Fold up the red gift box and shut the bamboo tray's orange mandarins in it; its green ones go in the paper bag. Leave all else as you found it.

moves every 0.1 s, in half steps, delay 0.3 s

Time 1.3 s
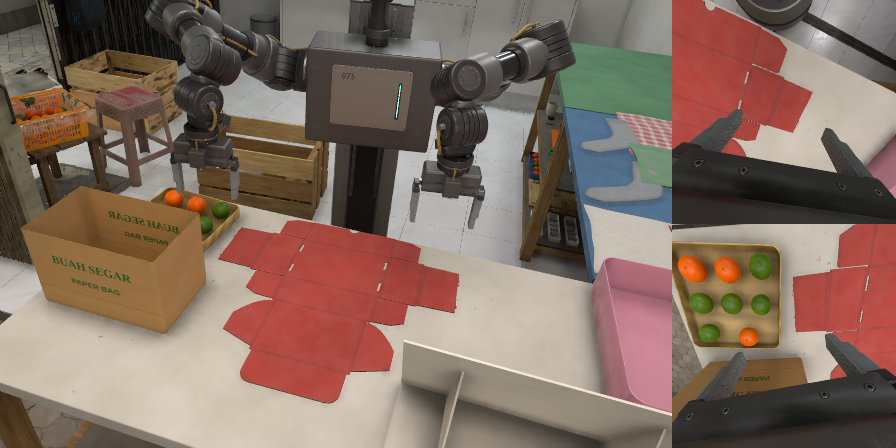C535 R433650491500600500599500489110e410569547 L559648473500600500599500489110e604568516

hold
R500496502 L500496502
R502486500e502488498 L502486500e502488500
R502474498e502474498 L502474500e502474500
R502462498e502460498 L502462500e502460500
R500452500e502454500 L502452502e500454502
R500446502e502452502 L500446502e498452502
R500450502e502454502 L498450500e498454502
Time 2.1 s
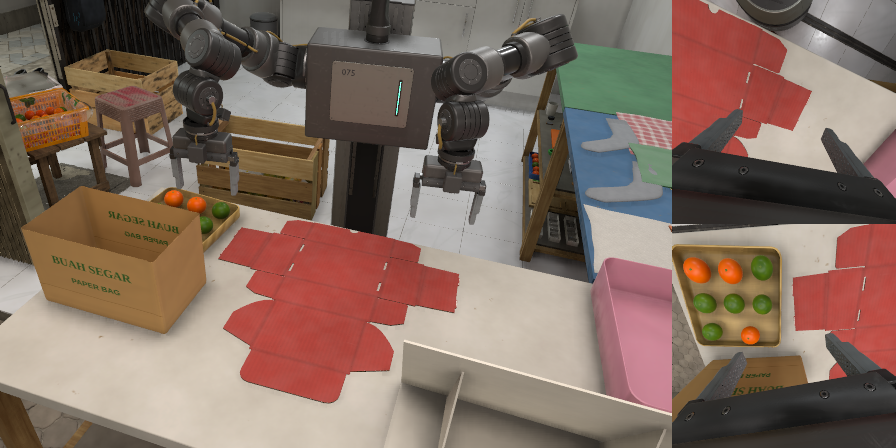C535 R433645490500600500599500489110e410564547 L559643473500600500599500489110e604563516

R500454500e500456500 L498454500e498456500
R498456500e498458500 L498458500e498456500
R498456500e498458500 L498458500e498456500
R500456502e500456500 L500456500e500456500
R500458502e500456500 L500454500e500458500
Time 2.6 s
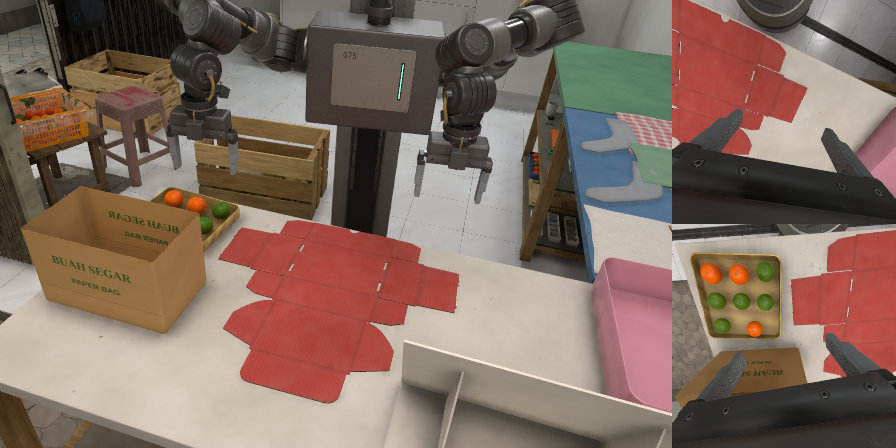C535 R434632490500600500599500489110e411552547 L559630473500600500599500489110e604551516

R500458500e500456500 L500456500e500458500
R500460500e500458500 L500460500e500460498
R500458500e500458500 L500460500e500458500
R500458500e500460500 L500460500e500458500
R500458500e500458500 L500458500e500458500
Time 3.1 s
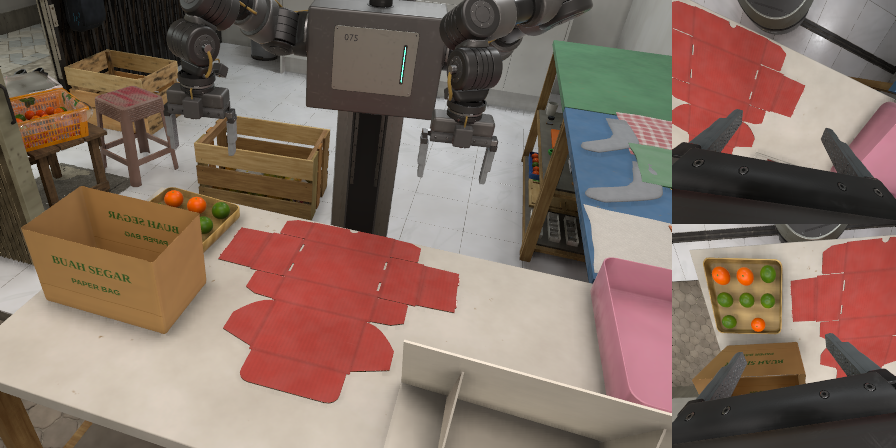C535 R433620490500600500599500489110e411541547 L559619473500600500599500489110e604540516

R500462500e498460500 L500462500e502460498
R500472500e496464498 L500470500e502464496
R500482500 L500482500
hold
hold
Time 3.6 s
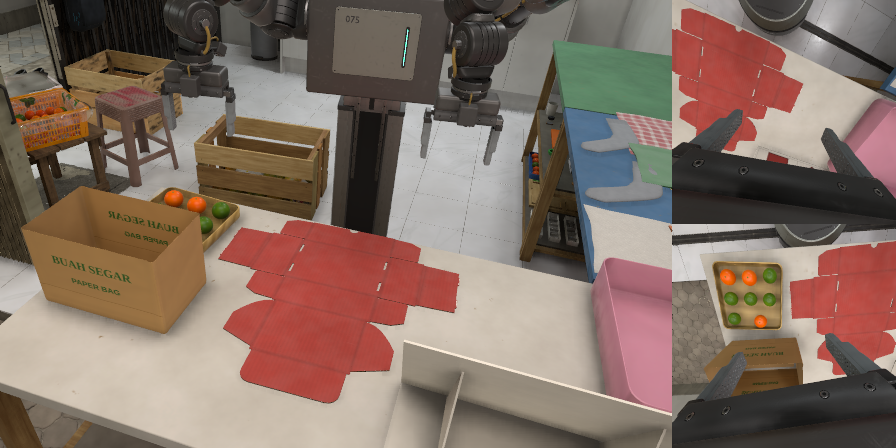C535 R433610490500600500599500489110e410530547 L559609473500600500599500489110e604529516

L500498500
hold
hold
hold
R502502500500496500500
R504506500500488500500
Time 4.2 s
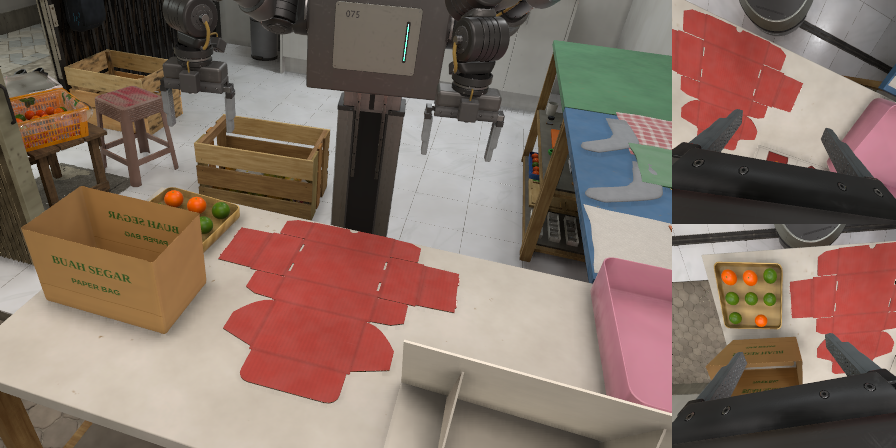C535 R433610490500600500599500489110e410529547 L559609473500600500599500489110e604529516

R506510501500478500500
R508512501500468500500
R510516501500460500500e499510490
R512520501500452502500e499514488
R514524499500446502500e501514488
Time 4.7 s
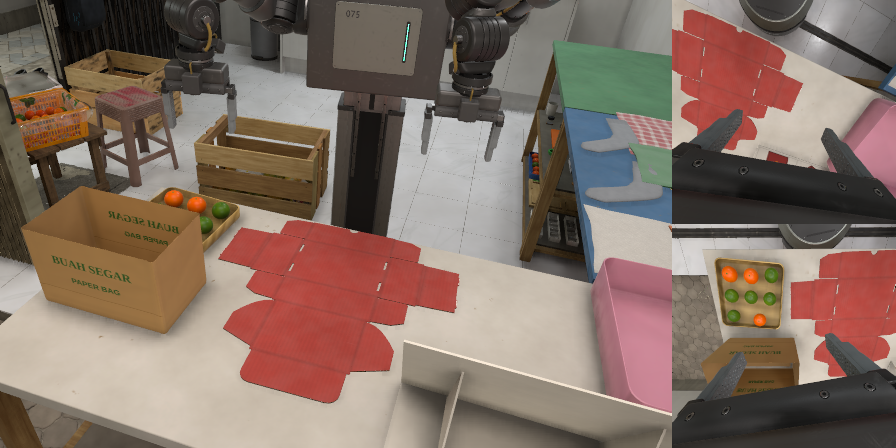C535 R434611490500600500600500500110e410530546 L559609473500600500599500489110e604529516

R516528501502438500500e503516488
R520530502502430500500e503516488
R522530502500424500500e501518488
R522532504500420500500e501518488
R524534504500416500500e501520486
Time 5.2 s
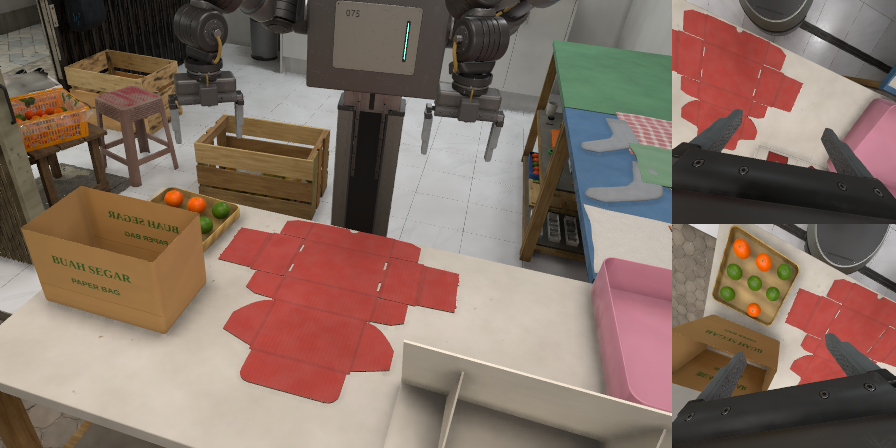C535 R438618491499600501588500547110e411534543 L559609473500600500599500489110e604529516

R526536504500414498500e501522486
R528538506500410498500e501522486
R527536508500410498500e501524486
R529536509500410498500e503522486
R529534509498412498500e503524486
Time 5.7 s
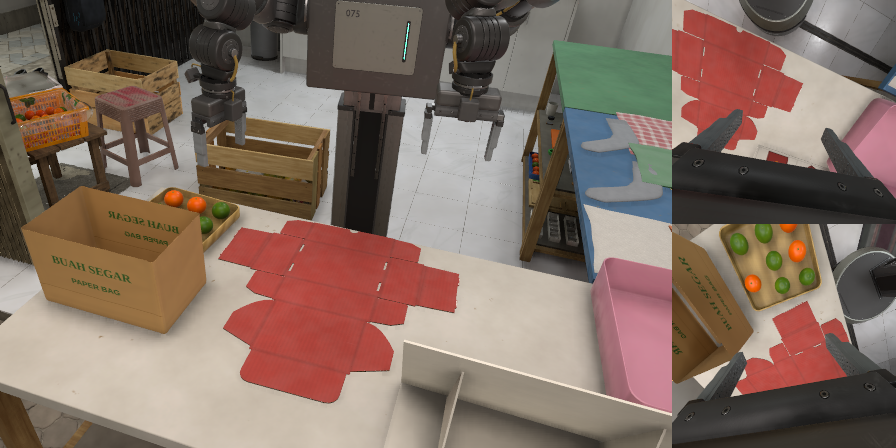C535 R444626492499600500533500594110e411539540 L559609473500600500599500489110e604529516

R529532509498414498500e501522488
R527532510498416498500e501522488
R527530510498420498500e501522490
R525528510498426498500e503520490
R523524510498432498500e501518492
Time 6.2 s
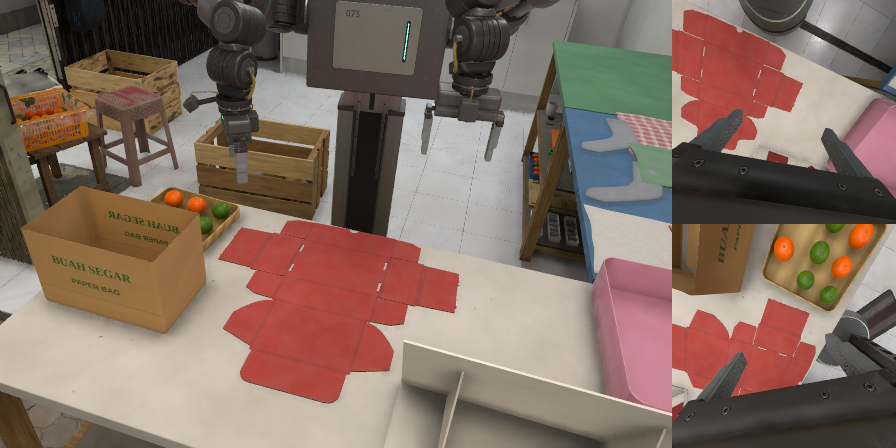C535 R452636494501600500455501589110e412545536 L559608473500600500599500489110e604528515

R523522510498438496500e501514494
R521518508498446496500e501516494
R517516508498454498500e501514494
R513512507498462498500e500510496
R512510505498470498500e498508498
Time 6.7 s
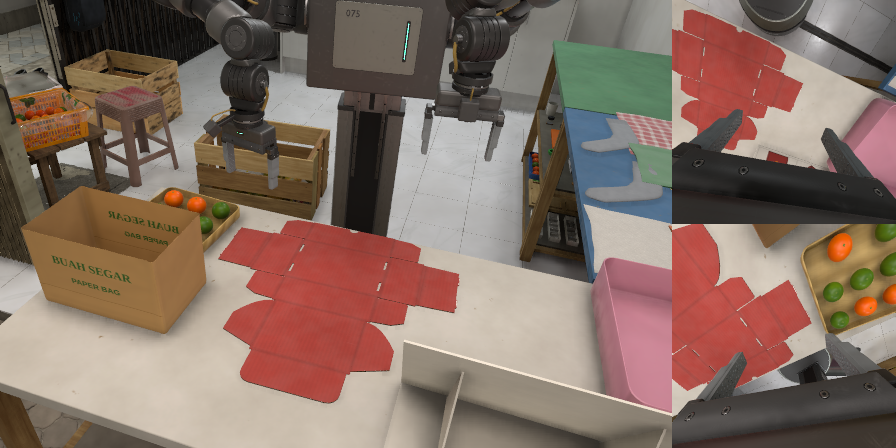C535 R458642496504600500411504545110e413550534 L559609473500600500599500489110e604529516

R508506505498480500500e498508498
R504504502498488500500e498504500
hold
hold
hold
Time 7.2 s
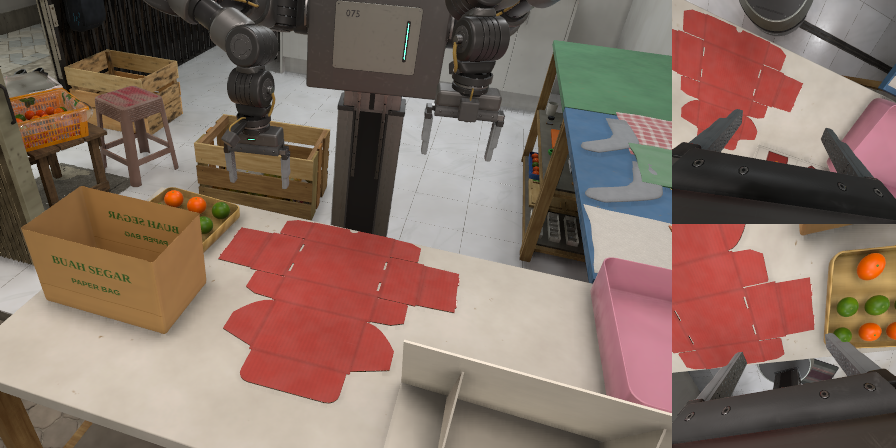C535 R461645498505600499402505518110e413552533 L559608473500600500599500489110e604529515

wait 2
L500502500500504500500
L502504500500510500500
L504506500500516500500
L506508501500522500500
L506512499500528500500e508510495
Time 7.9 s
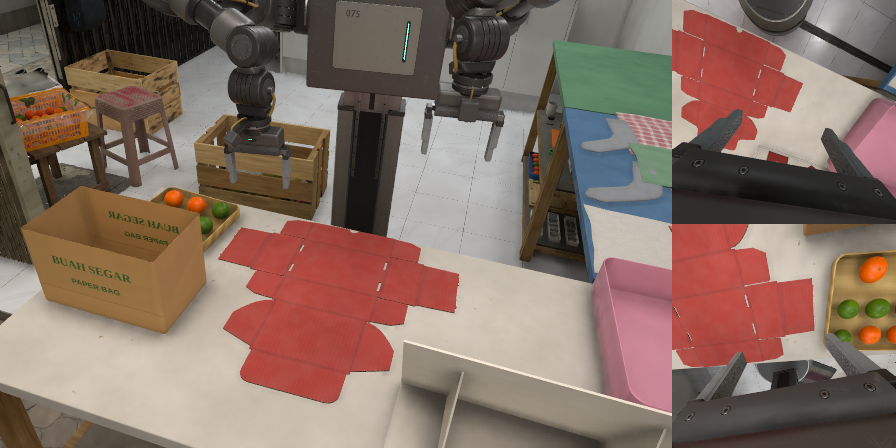C535 R461645498505600499402505518110e413552533 L559609473500600500599500487110e604529515

L508514499500534502500e511514493
L510516499500540502500e512512495
L512518499500548500500e512512495
L512520499500554500500e513516493
L512522499500556502500e515518493
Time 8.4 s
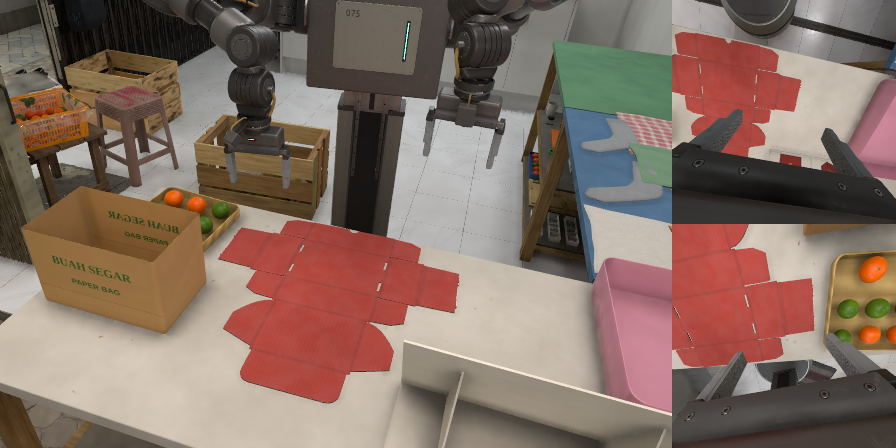C535 R461645498505600499402505518110e413552533 L561612473499600500593501463110e607531515

L514526499500562502500e516516495
L514528499500566502500e517518493
L516528501500568502500e517520493
L516528501498572502500e519522494
L518528502498574502500e520520496
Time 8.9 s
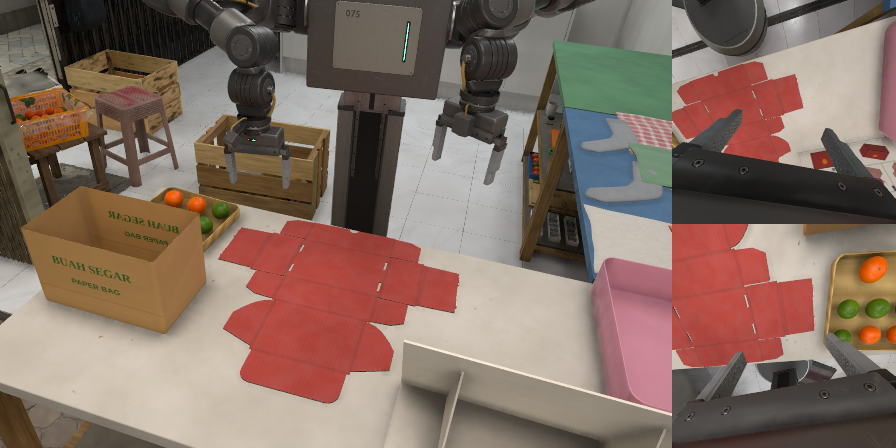C535 R461645498505600499402505518110e413552533 L564618473499600501563501422110e610535513

L516530501498576502500e519522494
L518532502498578502500e518520496
L518530504498578502500e520522496
L518532506498578502500e520524496
L518530504498578502500e520522498
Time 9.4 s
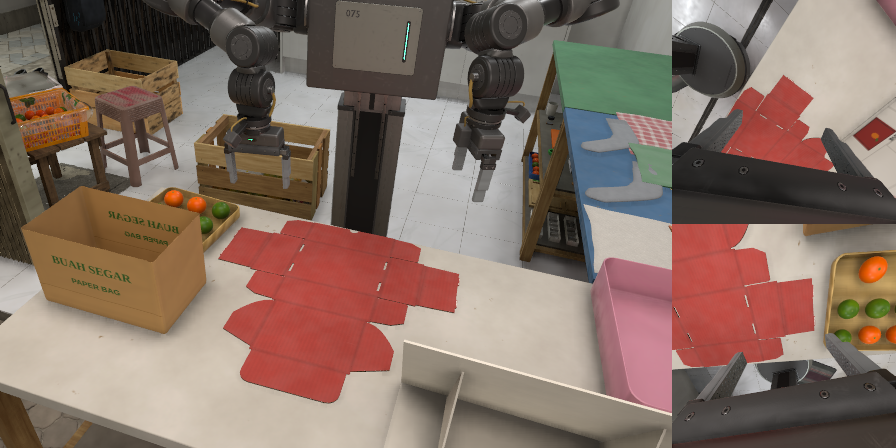C535 R461645498505600499402505518110e413552533 L568625473497600501501501400110e616541512

L516530503498576502500e518524498
L516528505498574502500e520524498
L515528507498572502500e520520500
L516526505496570502500e518520500
L514524505496564502500e516520499
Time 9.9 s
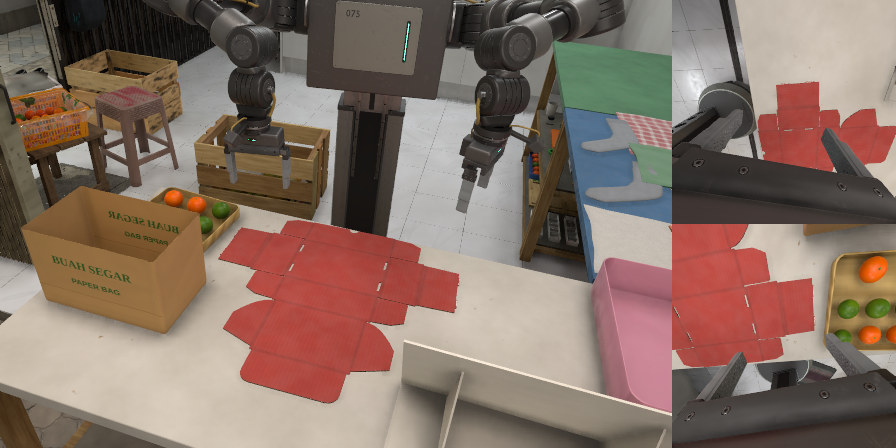C535 R461645498505600499402505518110e413552533 L573634474496600501437499423110e621547511

L512522505498560502500e516518499
L511522507498556502500e516514501
L512520505498550502500e514514501
L512518505498546502500e512514501
L508514505498540502500e510512501
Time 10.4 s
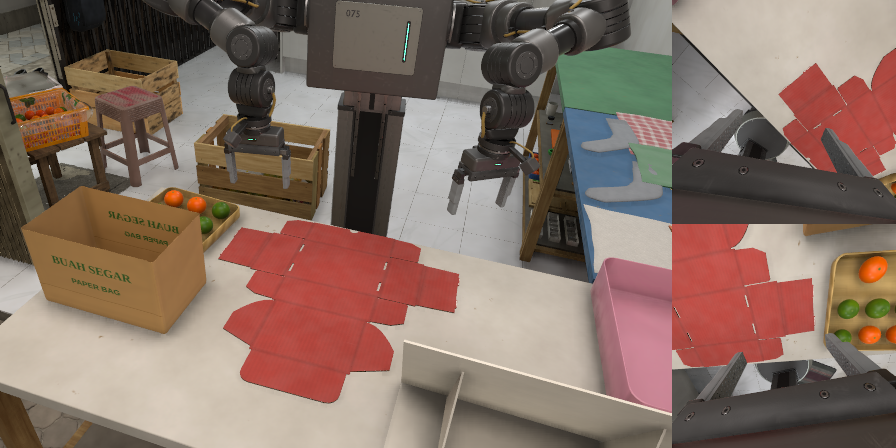C535 R461645498505600499402505518110e413552533 L576640476496600501404496472110e625551511

L508512505498534500500e510512501
L506510505498528500500e508508501
L504508502498520500500
L504506502500514500500
hold
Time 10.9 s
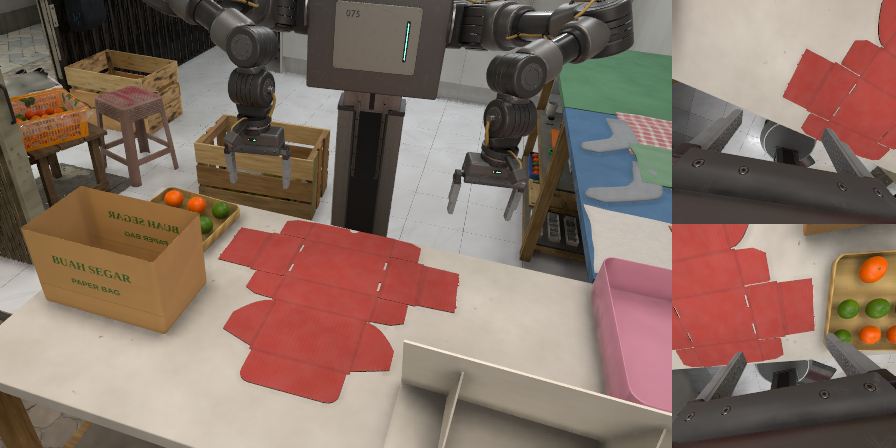C535 R461645498505600499402505518110e413552533 L579644477495600501401495509110e628554512

hold
hold
B505500493
B516500480
B525499469
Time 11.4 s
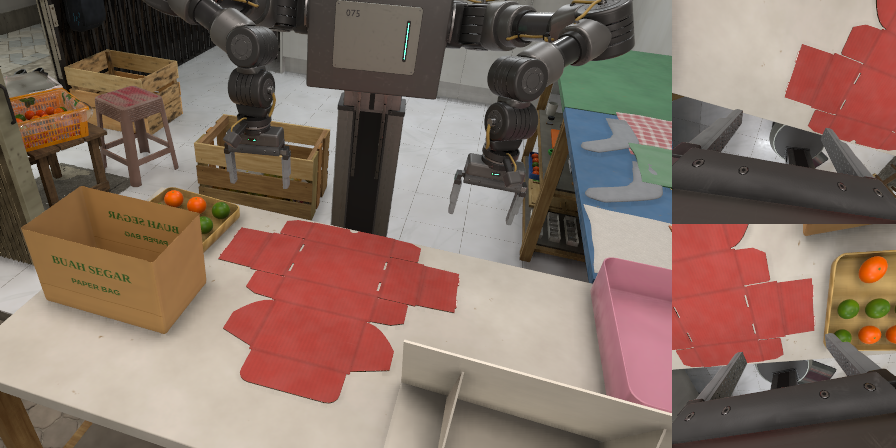C535 R461645498505600499402505518110e413552533 L580645477495600501402495517110e628555512

R495506494 L493504491500500500500 B524499470
B514500482
R502498504 L502498504
hold
hold
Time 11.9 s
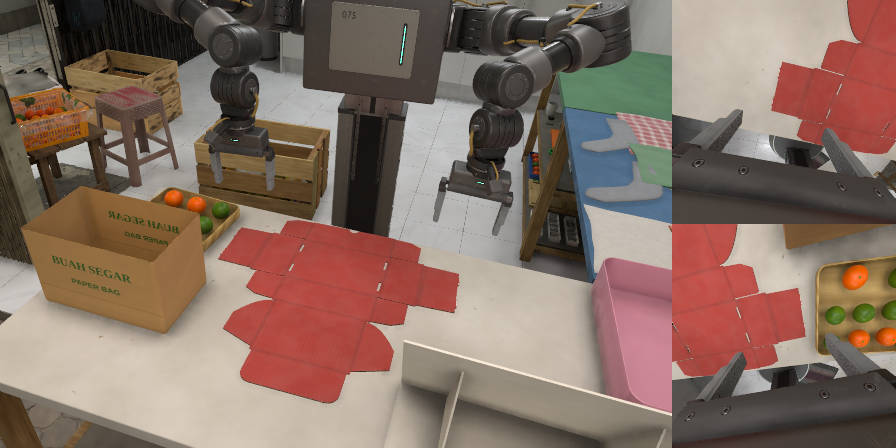C535 R450646493505600499403505525110e405552533 L566646463495600502403495525110e618555495

hold
hold
hold
hold
R504496502
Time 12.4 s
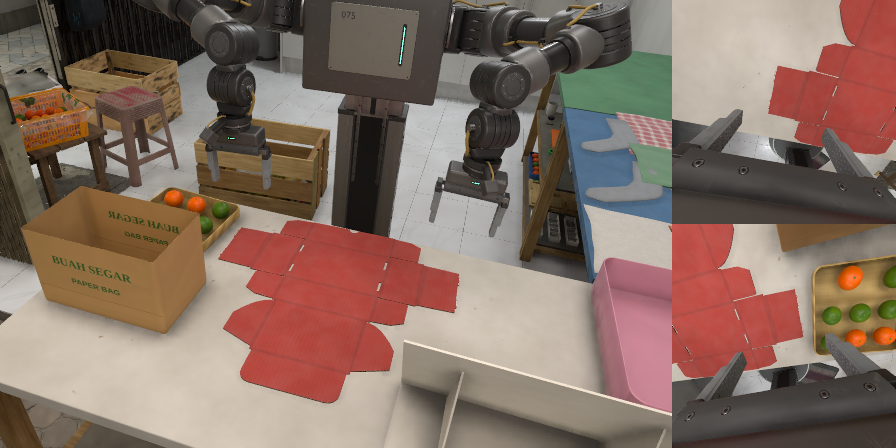C535 R451644496505600498403505525110e405552534 L567644466495600500403495525110e618555495

L503494508
hold
hold
hold
L500502498
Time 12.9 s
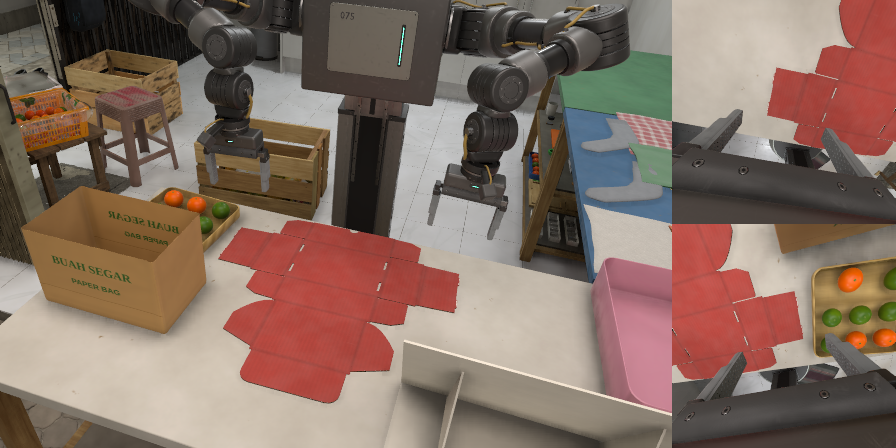C535 R450645495505600498403505525110e405552533 L567645465495600501403495525110e618555495

hold
hold
R498534500500500500488 L498532502500500500488
R496566500500500500476 L496566500500500500476
R494584499 L496584500
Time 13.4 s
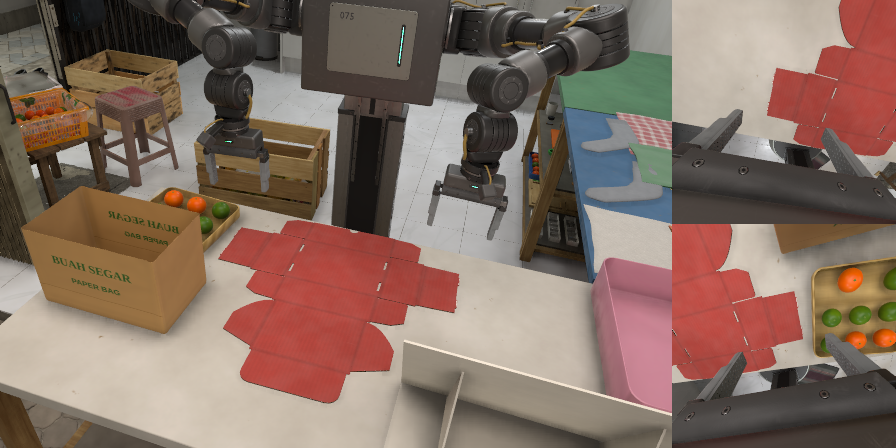C535 R450645495505600499403505525110e405552533 L567645464495600501403495525110e618555495

R496580498500500500476 L494580497500500500478
R496582502 L496580502
R496574504 L496572502
R498546502 L498546502
R498518500 L500518500
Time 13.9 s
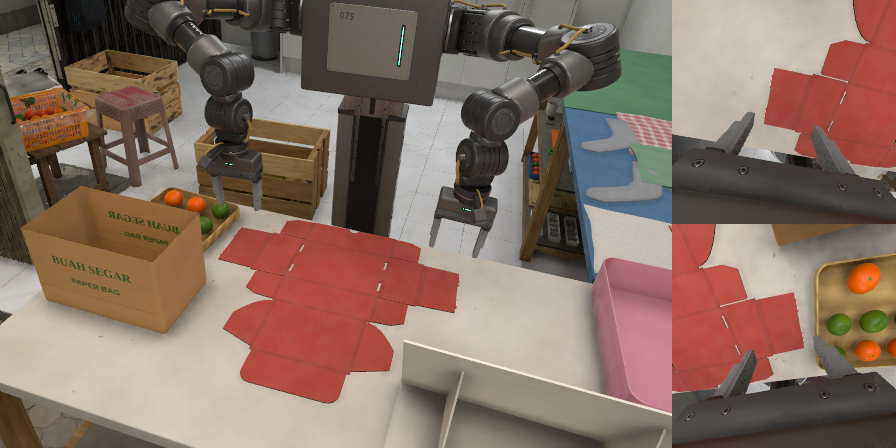C535 R449663494505600499403505525074e405565530 L565663464495600502403495525075e615567492

hold
hold
L500498502500502500500
R500500500
R500518502e504506496 L498518500
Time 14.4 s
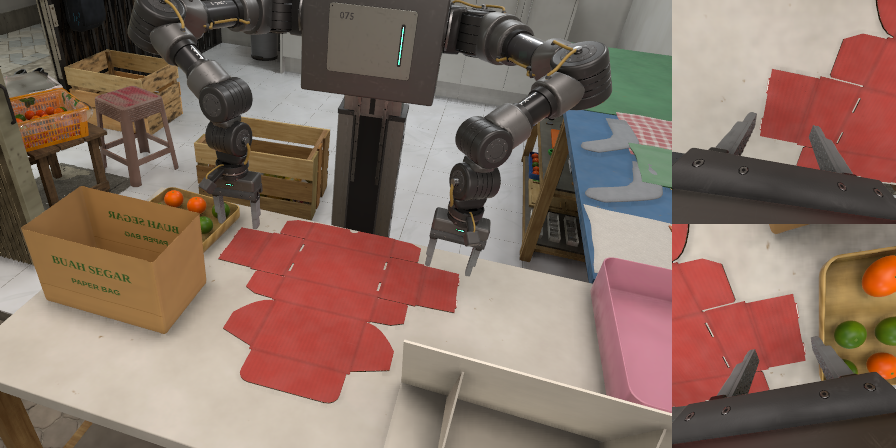C535 R449671495505600499403505525074e405570529 L565671464495600501403495525075e615572491

R500548504 L498548500
R500566504 L498566502
R500562500498502500500 L498564502
R502550500 L496550502e486528497
R504536502 L498536504
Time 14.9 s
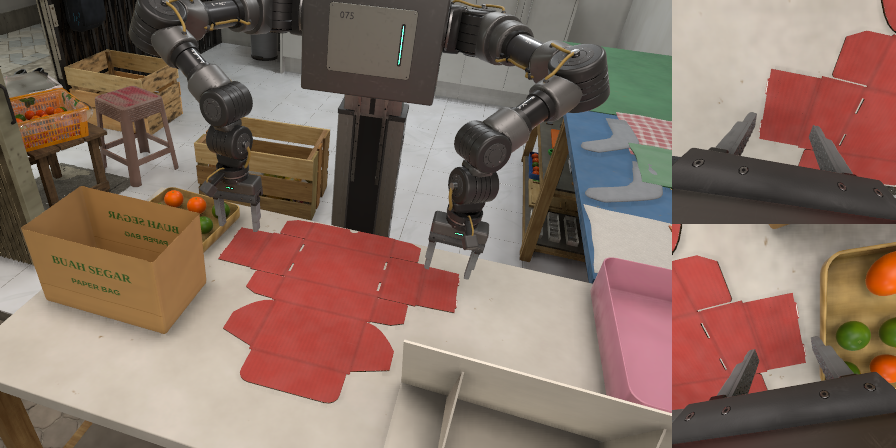C535 R449677495505600499403505525074e406575528 L565677465495600502403495526075e613577490

R504522502 L498522504
hold
R500510500
hold
hold
